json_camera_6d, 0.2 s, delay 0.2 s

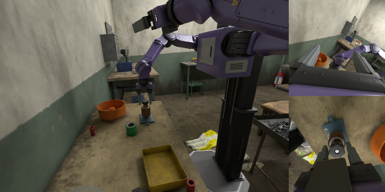R 6 40 848, 7 94 34, -100 4 7, 54. L 15 -248 468, -52 -19 83, 80 -44 40, 94. Camera 1246, -7 -94 -34
{"right": {"position": [0.006, 0.040, 0.848], "rotation": [-0.054, 0.348, -0.936, -0.996, 0.043, 0.073], "gripper": 0.054}, "left": {"position": [0.015, -0.248, 0.468], "rotation": [-0.294, -0.874, -0.386, 0.803, -0.445, 0.396], "gripper": 0.094}}

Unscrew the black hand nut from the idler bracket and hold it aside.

{"right": {"position": [0.006, 0.040, 0.848], "rotation": [-0.519, 0.328, -0.789, -0.852, -0.128, 0.507], "gripper": 0.054}, "left": {"position": [0.015, -0.248, 0.468], "rotation": [-0.294, -0.875, -0.386, 0.803, -0.445, 0.396], "gripper": 0.094}}
